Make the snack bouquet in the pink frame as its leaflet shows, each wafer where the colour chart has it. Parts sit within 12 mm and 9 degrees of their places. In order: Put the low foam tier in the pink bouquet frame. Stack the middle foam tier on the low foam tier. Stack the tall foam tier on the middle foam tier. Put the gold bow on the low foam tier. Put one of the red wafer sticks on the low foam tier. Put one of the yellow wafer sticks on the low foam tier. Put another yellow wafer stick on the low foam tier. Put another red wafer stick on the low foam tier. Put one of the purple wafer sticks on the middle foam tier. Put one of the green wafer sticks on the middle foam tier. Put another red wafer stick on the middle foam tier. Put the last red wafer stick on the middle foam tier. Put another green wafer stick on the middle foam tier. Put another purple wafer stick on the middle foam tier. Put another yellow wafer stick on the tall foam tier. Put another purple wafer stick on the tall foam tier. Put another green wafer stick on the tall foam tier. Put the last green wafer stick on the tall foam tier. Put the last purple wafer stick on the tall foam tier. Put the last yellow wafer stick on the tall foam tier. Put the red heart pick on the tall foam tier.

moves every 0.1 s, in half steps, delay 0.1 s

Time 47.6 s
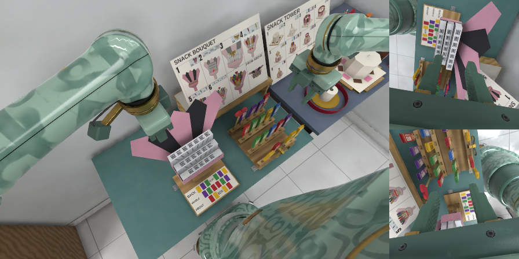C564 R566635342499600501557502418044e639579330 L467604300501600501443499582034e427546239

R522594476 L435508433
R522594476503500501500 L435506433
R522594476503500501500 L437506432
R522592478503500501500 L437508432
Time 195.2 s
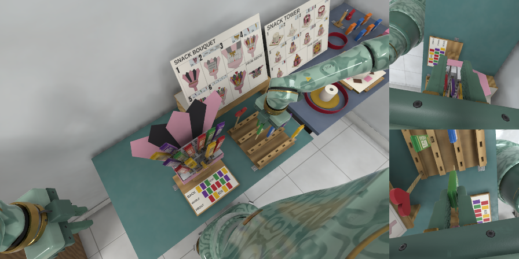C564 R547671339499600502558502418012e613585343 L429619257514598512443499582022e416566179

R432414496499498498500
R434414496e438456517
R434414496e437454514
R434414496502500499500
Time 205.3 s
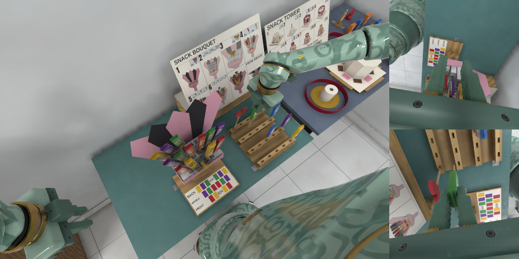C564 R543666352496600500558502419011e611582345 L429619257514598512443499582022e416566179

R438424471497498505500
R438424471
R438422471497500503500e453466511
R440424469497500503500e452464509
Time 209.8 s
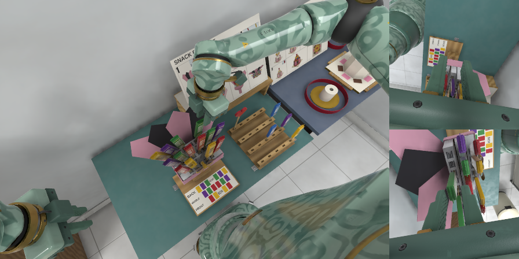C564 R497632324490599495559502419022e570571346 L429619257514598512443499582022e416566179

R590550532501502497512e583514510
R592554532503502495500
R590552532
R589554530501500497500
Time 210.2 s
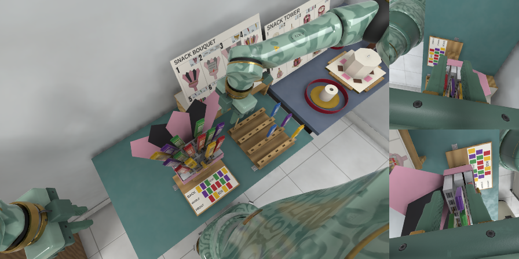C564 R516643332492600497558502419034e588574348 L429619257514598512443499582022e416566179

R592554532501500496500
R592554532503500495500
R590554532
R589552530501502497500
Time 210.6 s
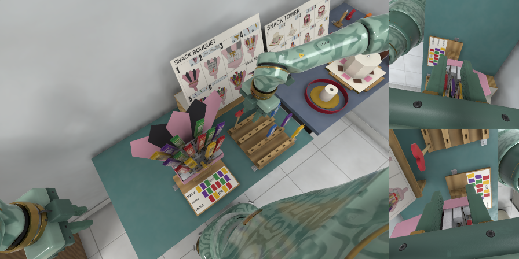C564 R536655339494600498559502419034e607578346 L429619257514598512443499582022e416566179

R590552532503502495500
R590554532e555504476
R590554532503500497500e553502475
R589554530503500497500e548506474
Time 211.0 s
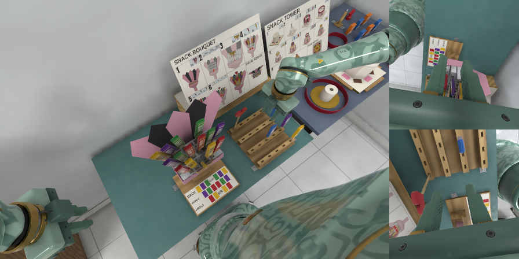C564 R556667347497600499558501418034e621580341 L429618257514598512443499582022e416566179

R590552532e543502476
R586554534501502497500e535504478
R580554535501502497500
R567548531501500497500
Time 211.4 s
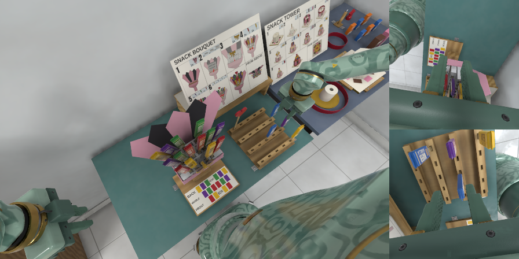C564 R572677353498600500558501418034e631581336 L429618257514598512443499582022e416566179

R546538527
R524522516
hold
R500500500
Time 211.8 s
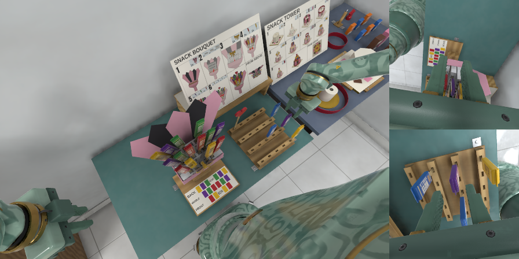C564 R583686359499600500558501418034e633583334 L429619257514598512443499582022e416566179

hold
R500502500500500500497
R499512498502500499496
R499526498
R499536498500500500497
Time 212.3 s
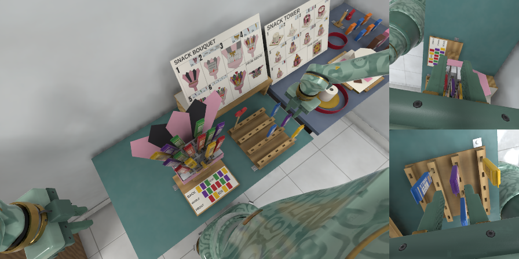C564 R583687359499600501558501418030e632584334 L429619257514598512443499582022e416566179

R501538497
R502530493500500500497
R506520492
R505510494502500499497
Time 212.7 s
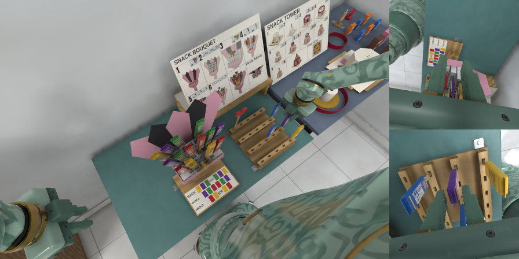C564 R583695358499600501558501418024e629588335 L429619257514598512443499582022e416566179

hold
R500500500500500500497
hold
R500500500500500500497
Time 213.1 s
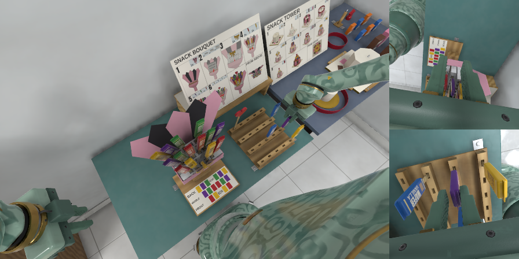C564 R584696358500600501558501418018e629589335 L429619257514598512443499582022e416566179

hold
R502498499500500500497
hold
R500500500500500500497
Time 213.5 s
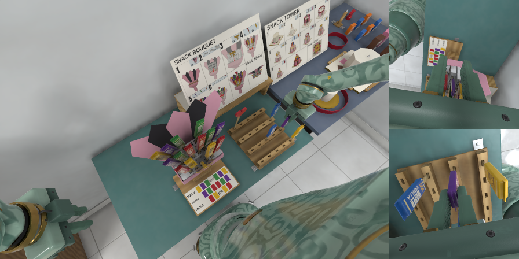C564 R584697358500600501558501418012e629589335 L429619257514598512443499582022e416566179

hold
hold
R499500498500500500496
R499500498500500500509
R500500500
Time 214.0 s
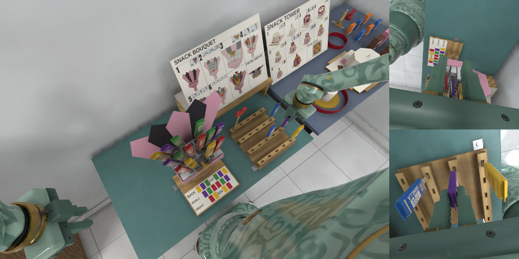C564 R584696358500600501558501418011e629589335 L429619257514598512443499582022e416566179

hold
hold
hold
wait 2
R500474500
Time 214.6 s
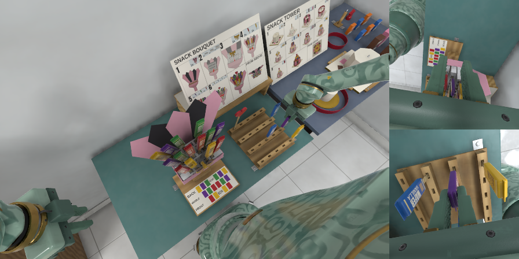C564 R584696358500600501558501418012e629589335 L429619257514598512443499582022e416566179

R497448499501498502500
R486428496499498503500
R468418493497500505500
R449418491495500506500
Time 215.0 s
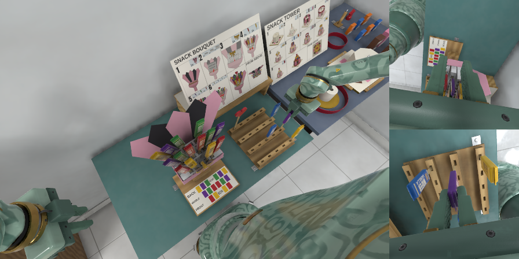C564 R582684357498600501558502419012e633584334 L429618257514598512443499582022e416566179

R433424488494500506500e489476512
R426426486494498506500
R424426486494498506500
R427428487494500508500
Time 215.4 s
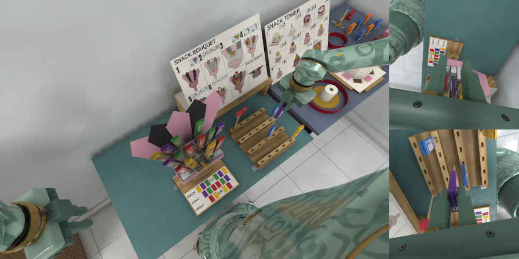C564 R567667354494600497559502419012e632579335 L429619257514598512443499582022e416566179

R427428487496500508500
R426426486496500508500
R427426487494500508500
R427426487494498508500
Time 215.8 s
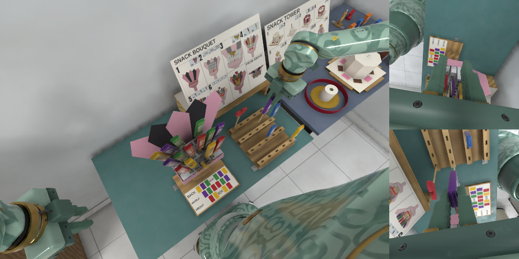C564 R553653352489599495559502419012e626576339 L429619257514598512443499582022e416566179

R429428487494498506500
R429428487494500506500e452474521
R426428486496500508500
R423434480496500508500
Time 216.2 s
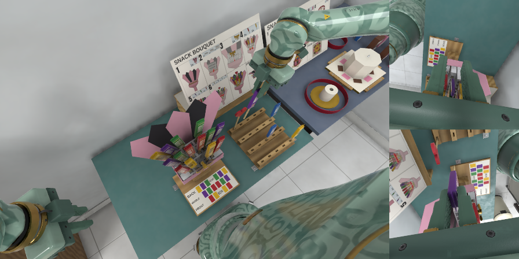C564 R535635349483598490559502419012e617571344 L429619257514598512443499582022e416566179

R418444473495500506500
R416466461497500505500
R415484451
R418498446
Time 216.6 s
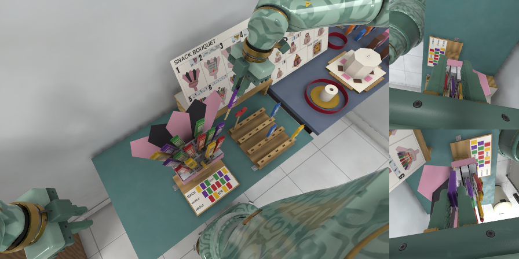C564 R517625341480597488559502419012e603568347 L429619257514598512443499582022e416566179

R422506447
R437508453
R456506466
R478502482
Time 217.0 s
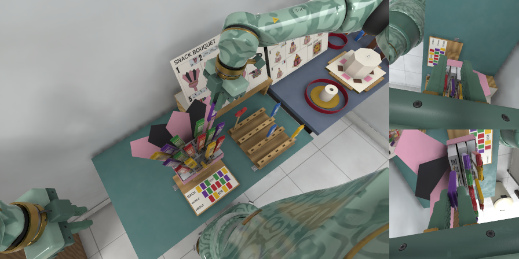C564 R503626331480597488559502419012e586569349 L429619257514598512443499582022e416566179

R494500494
hold
hold
R499506498
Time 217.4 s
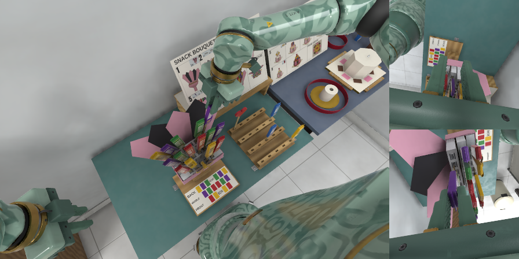C564 R500626329479597488559502419012e583570348 L429619257514598512443499582022e416566179

R499514496499500498500
R497520497
R495524497
R494530495
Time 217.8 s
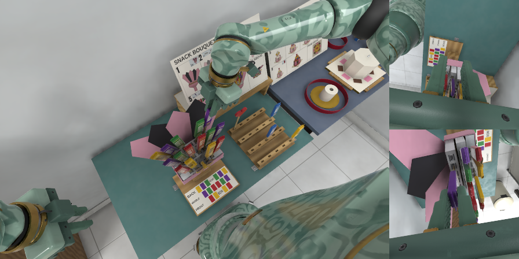C564 R499630328480597487559501419012e582571348 L429619257514598512443499582022e416566179

R494534495
R494532495
R494528495
R497516497
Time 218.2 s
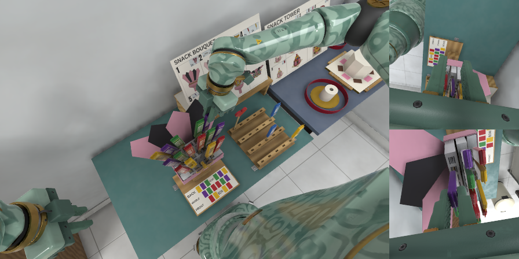C564 R498637328480597487559501419012e580575348 L429619257514598512443499582022e416566179

hold
hold
R502498499500500500510
hold
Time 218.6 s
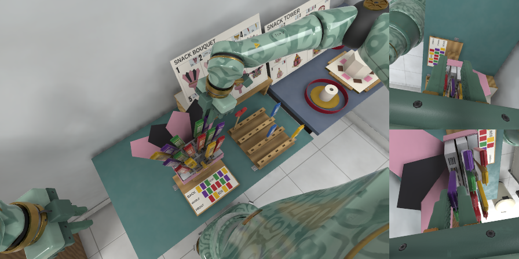C564 R497638327480597487559502419014e579576348 L429619257514598512443499582022e416566179

hold
hold
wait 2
R508472504e507478502
R519450507e520464504
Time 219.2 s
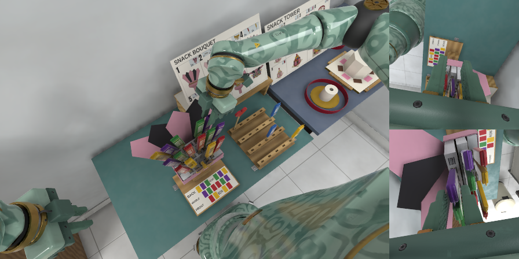C564 R498638327480597487559501419022e579576348 L429619257514598512443499582022e416566179

R547470510501500497500
R575508512503500495500
R590536513505502494500
R594550512505502494512
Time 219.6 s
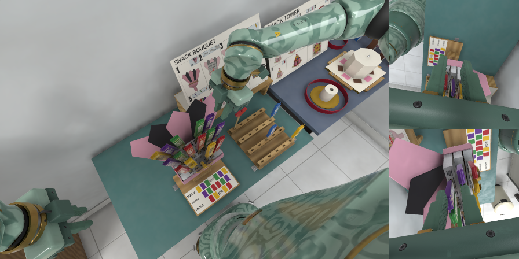C564 R510634330482598489559502419022e589572349 L429619257514598512443499582022e416566179

R592554511504500492500
R592552511504500492500
R592552511504500492500
R594554512504500492500
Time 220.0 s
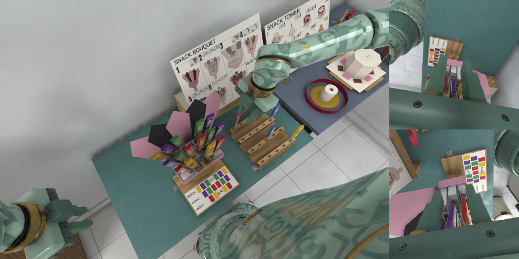C564 R530646333486599492558502419034e606575347 L429619257514598512443499582022e416566179

R592554511505500494500
R590552512505500494500
R592552511504500492500e562502472
R592554511504502492500e558498471
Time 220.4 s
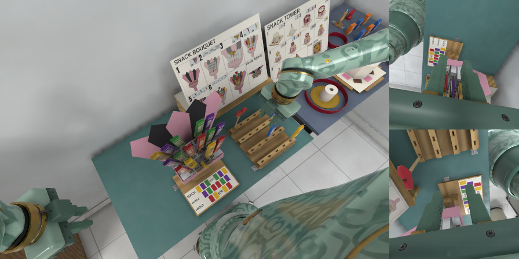C564 R547657335490599495558502419034e621578341 L429619257514598512443499582022e416566179

R592552511505502494500
R592552511505500494500
R592552511504500492500
R592554513504500492500
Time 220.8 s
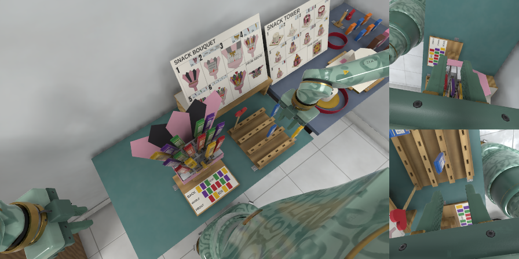C564 R570670338495600498558501419034e634579334 L429618257514598512443499582022e416566179

R587554517505500494500
R580554521
R566548523503502497500
R547538523
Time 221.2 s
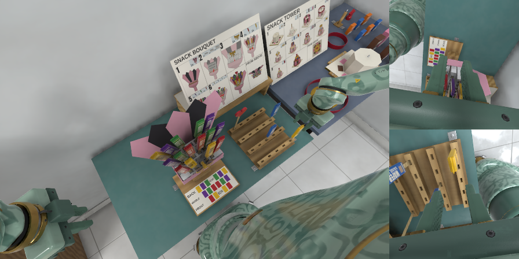C564 R586681342498600500558501419034e641579328 L429618257514598512443499582022e416566179

R521520514
R506506505
R500500500
R500498500
R500500500500498500497
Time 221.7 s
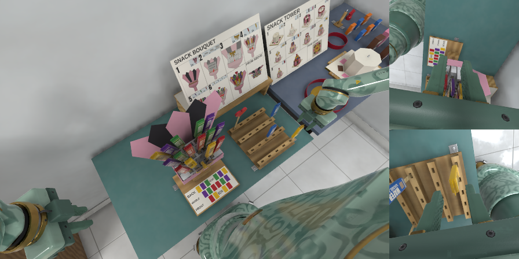C564 R593686345499600501557502418034e642580327 L429619257514598512443499582022e416566179

R500514500
R498528501500500500497
R500536500
R501538497500500500497
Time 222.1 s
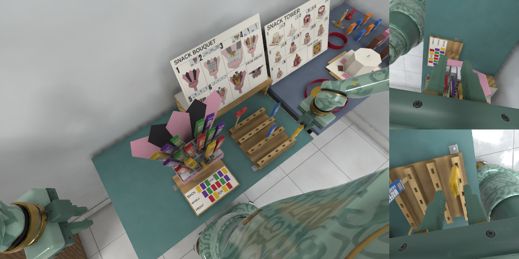C564 R593689345499600501558501419028e640582329 L429619257514598512443499582022e416566179

R504530492
R506520492500500500497
R503510495e492500507
R501504497500500500497e492498507
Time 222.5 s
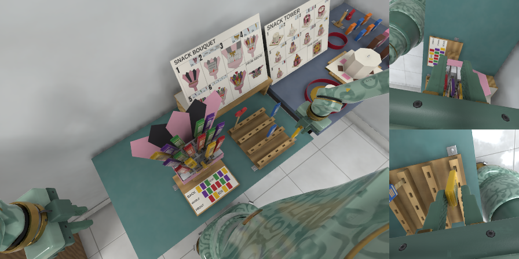C564 R593696344499600501558501419022e638585330 L429619257514598512443499582022e416566179

Re498500501
R500498500500500500497
hold
R502500499500500500497
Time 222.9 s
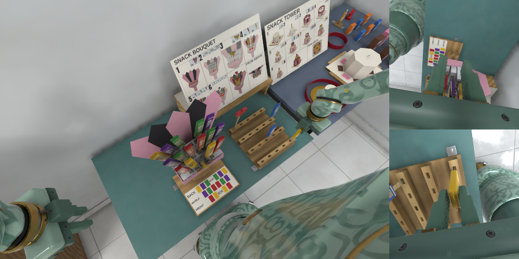C564 R593697344499600501558501419016e637585331 L429619257514598512443499582022e416566179

hold
R500500500500500500497
hold
hold
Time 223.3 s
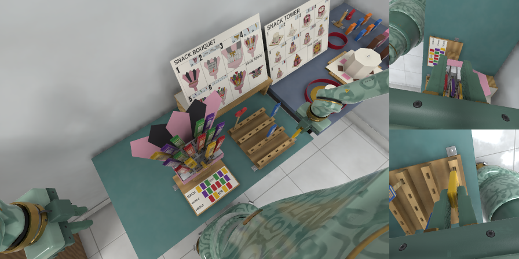C564 R593697344499600501558501419011e637585331 L429619257514598512443499582022e416566179

hold
R499470498
R499440498
R501416497
R499400498498500501500
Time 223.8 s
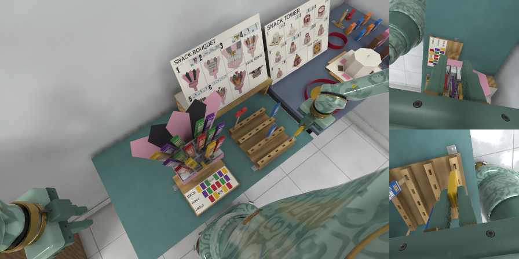C564 R593688344499600501558501419011e640582329 L429619257514598512443499582022e416566179

R486394496496500501500
R470396497497500503500
R444406497495500506500
R424422497492498509500
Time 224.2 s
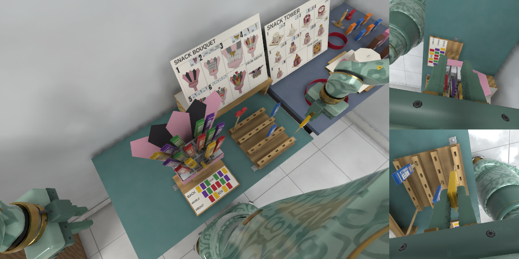C564 R590668344498600500558501419011e649574321 L429619257514598512443499582022e416566179

R408436495490498509500
R400444496491500511500
R398448497493500511500e447494550
R396448495493500511500e440492550
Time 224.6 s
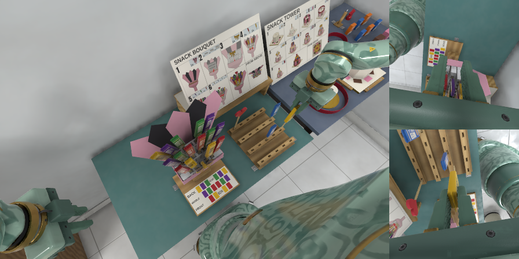C564 R569652343490599494558501419011e643574328 L429619257514598512443499582022e416566179

R398448495492500513500
R400450494492498513500
R400448496493498513500
R398448497493500511500
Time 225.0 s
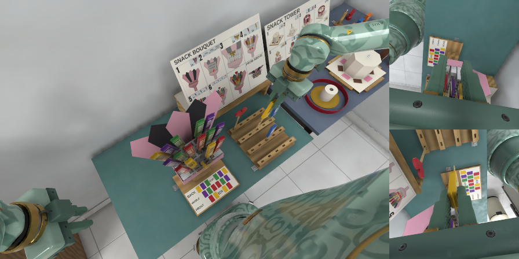C564 R549642341483598489559501419011e629573338 L429619257514598512443499582022e416566179

R400448496491500511500
R400450494492500513500e427486527
R400456490493500513500e426486524
R404468482495500510500e426498519
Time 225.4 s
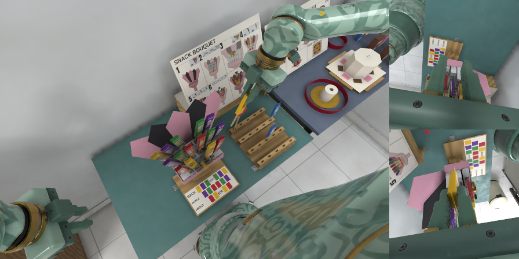C564 R524630340474595482559501419011e613571345 L429619257514598512443499582022e416566179

R419488477
R442504476499500504500
R470506484
hold
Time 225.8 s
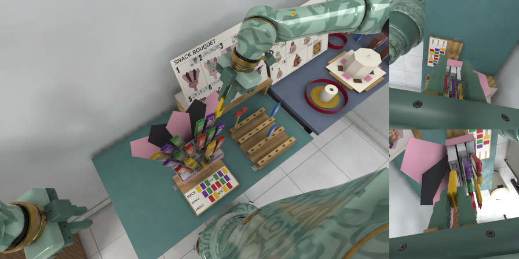C564 R509627336471594480559501419011e598571348 L429619257514598512443499582022e416567179

hold
hold
hold
hold
R499510498
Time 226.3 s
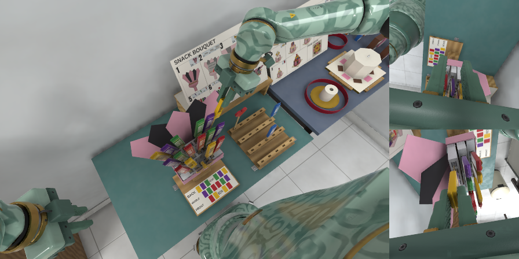C564 R508628335470593480559502419011e597572348 L429619257514598512443499582022e416567179

R497518497
R494522495
R494524495
R492530494
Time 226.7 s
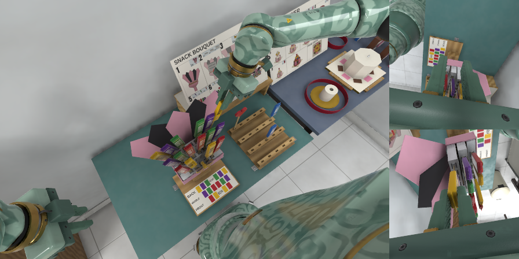C564 R508630335470593480559502419011e596573348 L429619257514598512443499582022e416567179

R489534493
R489530493
R492526494
R496514495
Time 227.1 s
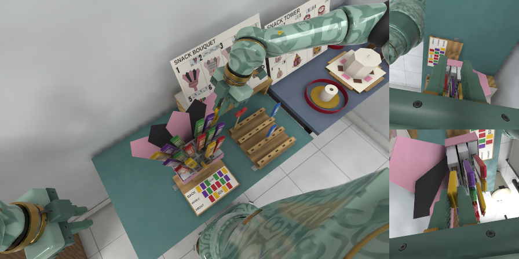C564 R505638333470593480559502419011e594577348 L429619257514598512443499582022e416567179

hold
hold
hold
R500500500500500500510
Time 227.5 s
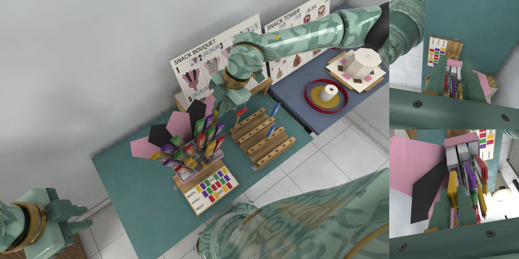C564 R505640333470593480559502419011e593578348 L429619257514598512443499582022e416567179

hold
hold
hold
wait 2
R510472505
